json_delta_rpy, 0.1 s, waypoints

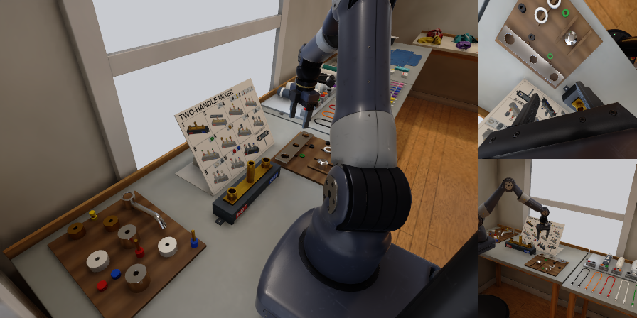R 361 -426 199, 0 1 -100, -86 51 0, 74. Base. Camera 56 388 655, 45 -65 -61, -81 -59 3

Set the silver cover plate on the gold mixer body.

{"arm": {"position": {"x": 13.5, "y": -62.2, "z": -83.6}, "rotation": {"roll": -0.1, "pitch": -0.1, "yaw": 20.9}}, "base": {"forward": 0.0, "left": 0.1, "turn_left": 0.0}}
